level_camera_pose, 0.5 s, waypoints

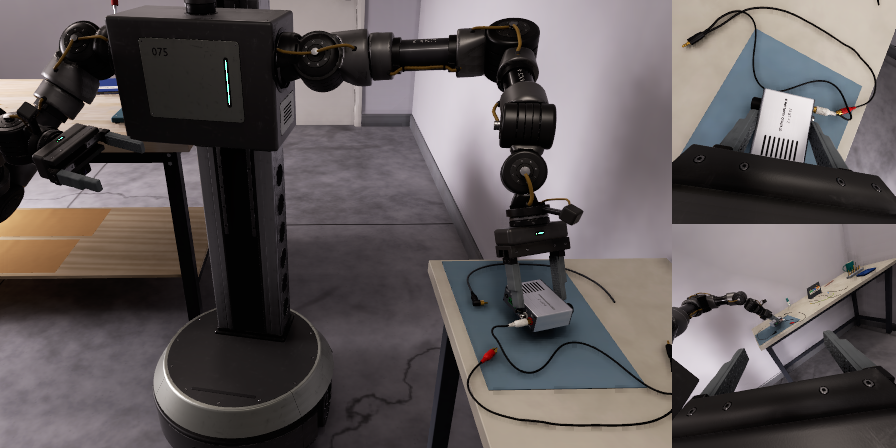R -367 356 832, 94 9 -33, -35 21 -91, 105. L 343 539 718, 14 87 -48, -96 0 -28, 70. Camera 600, 0 49 87, 100 -1 0
R408589458594509467465521409105 L586635429514587452404500472070

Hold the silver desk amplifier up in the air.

R431596455593520468465514407097 L577612433514588454406498467060
